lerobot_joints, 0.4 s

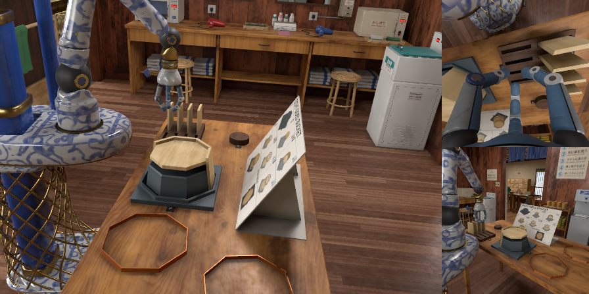R joints -43 8 -26 130 4 45 -23, 364 95 155, -2 -2 -100, 79 61 -3, 24, tips 0 -20 146, 17 10 147, -17 10 146. Torso joints 507. Base. Camera 451 -1262 684, 8 89 -45, 100 -6 5
{"j1.pos": -42.8, "j2.pos": 7.9, "j3.pos": -26.3, "j4.pos": 129.6, "j5.pos": 3.6, "j6.pos": 45.2, "j7.pos": -23.5, "grip.pos": 17, "thumb_x.pos": 0.0, "thumb_y.pos": -19.8, "thumb_z.pos": 146.4, "index_x.pos": 17.4, "index_y.pos": 10.1, "index_z.pos": 146.6, "middle_x.pos": -17.5, "middle_y.pos": 9.7, "middle_z.pos": 146.3, "t1.pos": 506.6, "forward.pos": 0.0, "left.pos": 0.0, "turn_left.pos": 0.0}

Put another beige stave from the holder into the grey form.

{"j1.pos": -54.5, "j2.pos": 13.8, "j3.pos": -24.6, "j4.pos": 123.0, "j5.pos": 8.5, "j6.pos": 44.7, "j7.pos": 27.6, "grip.pos": 17, "thumb_x.pos": 0.0, "thumb_y.pos": -19.9, "thumb_z.pos": 146.4, "index_x.pos": 17.4, "index_y.pos": 10.2, "index_z.pos": 146.5, "middle_x.pos": -17.6, "middle_y.pos": 9.7, "middle_z.pos": 146.2, "t1.pos": 506.6, "forward.pos": 0.0, "left.pos": 0.0, "turn_left.pos": 0.0}
